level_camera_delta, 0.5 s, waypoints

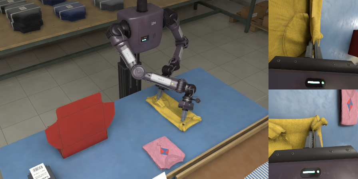R 310 1312 1425, -22 78 -58, -69 -55 -47, 2. L 163 1299 1643, -32 77 -56, -66 -60 -45, 4. Base. Camera 1350, -1 60 80, 100 1 0

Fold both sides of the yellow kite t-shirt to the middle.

R510510506494500507498 L510514508496502510498 B500500500
